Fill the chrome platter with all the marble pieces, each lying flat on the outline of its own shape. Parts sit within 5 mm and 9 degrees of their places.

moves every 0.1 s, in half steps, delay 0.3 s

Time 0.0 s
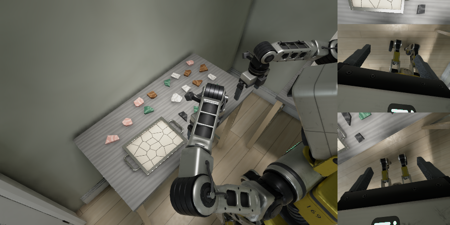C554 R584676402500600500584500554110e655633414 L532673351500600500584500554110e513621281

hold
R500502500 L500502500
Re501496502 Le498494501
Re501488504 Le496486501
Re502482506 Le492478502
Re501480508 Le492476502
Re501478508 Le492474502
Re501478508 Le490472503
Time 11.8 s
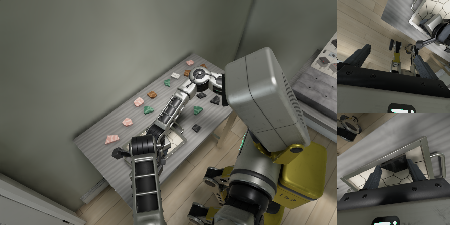C554 R487733351500600499413500450064e532658404 L484673308500600500546500589110e499609238

hold
R500500500500500500510
R500500500500500500507
hold
hold
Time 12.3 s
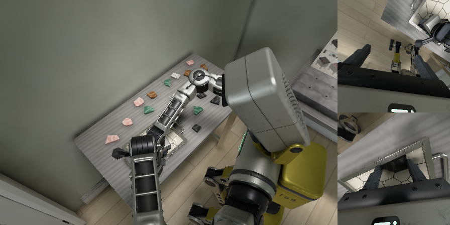C554 R487735351500600500413500450064e532659404 L484673308500600500546500589110e499609238

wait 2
R500496500
R500478500
R504462505500504500484
R519470532500530500500
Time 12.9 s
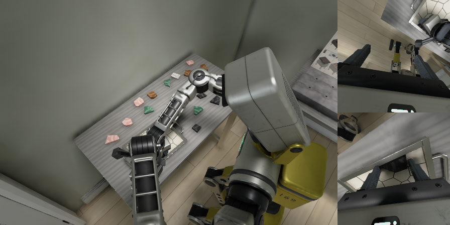C554 R487735351500600499413500450071e532659404 L484673308500600500546500589110e499609238

R538488563500556500500
R554500588500572500500e550482583
R559500598500578500500
R563498603499582498500
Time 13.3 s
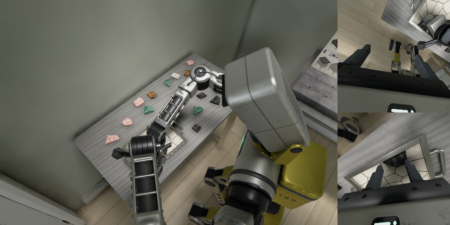C554 R489730353500600500409500458055e533656407 L484673308500600500546500589110e499609238

R564500605499582498500
R563502603502580499500
R563500602502580499500e595490566
R563500603499580498500e601490558
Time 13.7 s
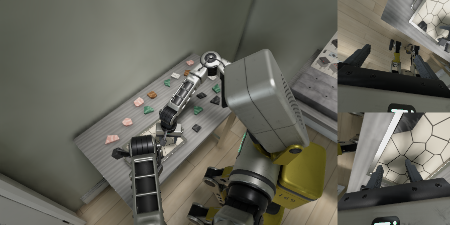C554 R501730373499600499401499512055e547653425 L484673308500600500546500589110e499610238

R561500604499580498500e602494547
R563500603501580497500e603498538
R563500602502580499500e607502530
R563500603500580500500e610502521
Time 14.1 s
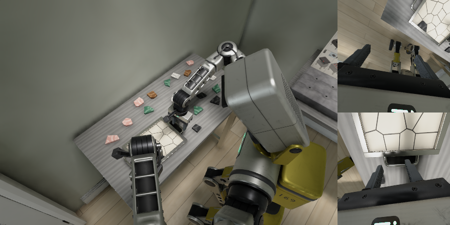C554 R515730395499600500424500565055e567652440 L484673308500600500546500589110e499610238

R563502603500580500500e605504512
R561500604500580500500e600504503
R561500604502578499500
R559502596499576498500
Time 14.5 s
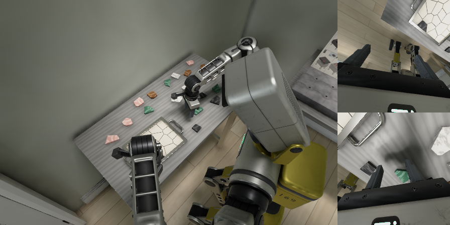C554 R528730417500600500474500596055e591652446 L484673308500600500546500589110e499610238

R552504588499574498500
R542510570500570500500
R531512551502560499500
R517508526502536499500
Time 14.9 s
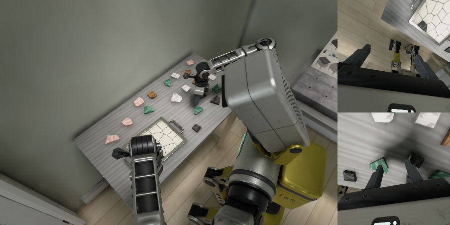C554 R542730438500600500531500595055e610653446 L484673308500600500546500589110e499610238

R505502509
hold
hold
R498516501
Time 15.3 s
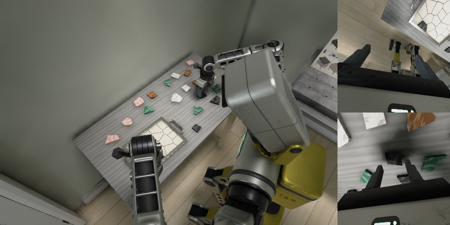C554 R549732449500600500567500574055e617654444 L484673308500600500546500589110e499610238

R498532501
R498534501
R498524501
R500514500
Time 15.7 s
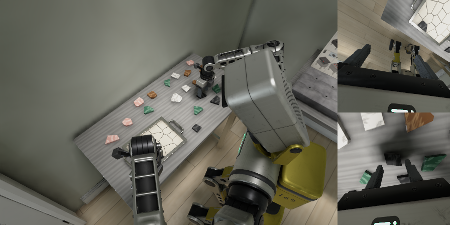C554 R549733449500600500568500574055e617655444 L484673308500600500546500589110e499610238

R500506500500500500460
R500502500500500500460
R500500500500500500460
R500500500500500500490
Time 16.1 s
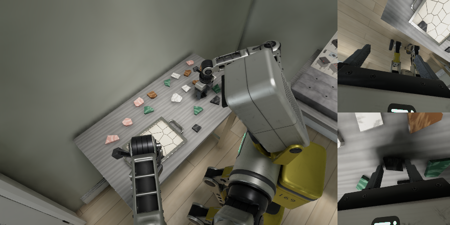C554 R548738450500600500567500574055e615656445 L484673308500600500546500589110e499610238

R500496500500500500490
R502476499500500500490
R496456495
R478448478500498500500
R457454453e469486508
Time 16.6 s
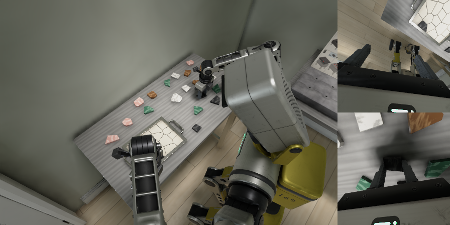C554 R548738450500600500567500574041e615656445 L484673308500600500546500589110e499610238

R437468430500498500500e438482510 Le500496500
R424484415500498500500
R418494409
R417498407498498501500
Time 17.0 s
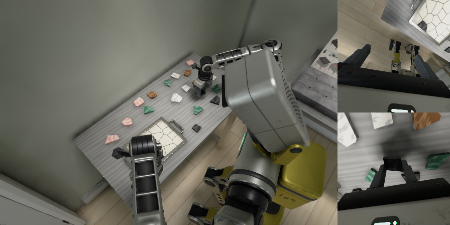C554 R544729445500600500567500574041e613654445 L484673308500600500546500589110e499610238

R418500409e393494489
R418500409500498500500e391496481
R418498409e389498471
R417500407501498502500e393502463
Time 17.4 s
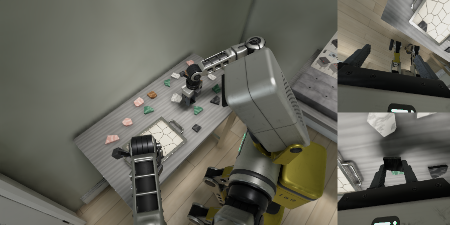C554 R527727426500600500566500575041e593652446 L484673308500600500546500589110e499609238

R418502409499498503500e397502454 Le497504499
R418500409498498501500
R418498409500498500500
R420498408501496502500
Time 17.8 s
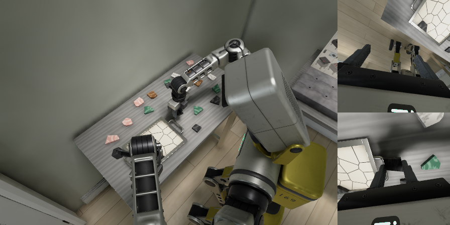C554 R509727407500600501565499576041e570651441 L484673308500600500546500589110e499609238

R423504414
R430508422e432510426
R447516440e450512438
R464518459500498500500e466516452
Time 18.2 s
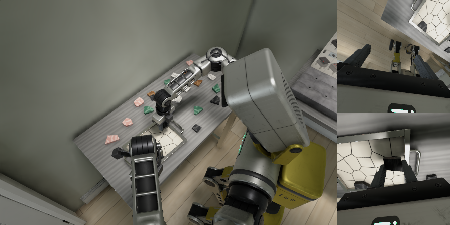C554 R492727388501600500563499577041e549653427 L484673308500600500546500589110e499610238

R481512481e486510477
R492504494e498502494
Re500502500
hold
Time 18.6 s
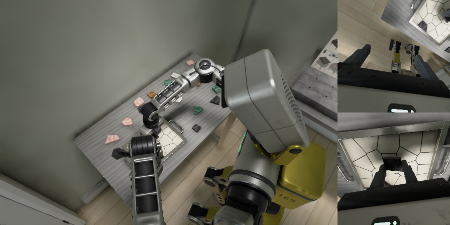C554 R480730374501600500563499578041e537657414 L484673308500600500546500589110e499610238

hold
R500504500
R500512500498502501500
R500518500
